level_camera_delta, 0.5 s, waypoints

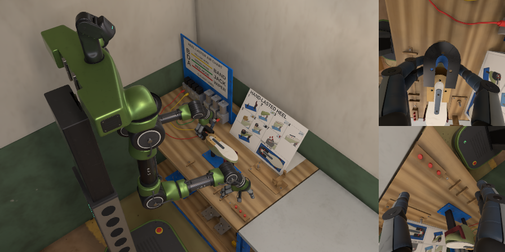R 132 1585 1054, -10 98 18, -99 -11 6, 126, tips 0 -75 146, 12 74 146, -12 74 147. L -5 1545 1443, -5 100 7, 80 0 61, 56, tips 0 36 145, 12 -37 147, -12 -38 147. Base. Camera 2506, -4 72 69, 100 6 0

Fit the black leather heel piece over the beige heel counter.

R500500500t500500500i500500500m500500500 L534511454500500501485t500483496i500514498m500514498 B500500500
